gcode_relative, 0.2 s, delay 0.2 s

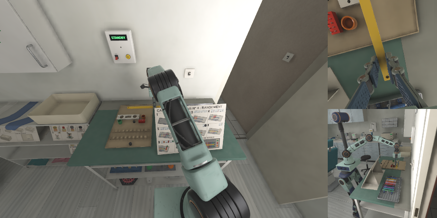R 666 179 96, 2 1 -100, 100 0 2, 17. Base. Camera 2 131 683, 72 -3 -69, -4 -100 0

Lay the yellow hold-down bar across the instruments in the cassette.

G91 G1 X-3.8 Y-51.9 Z0.3 A-0.1 B0.2 C0.0 S9.2
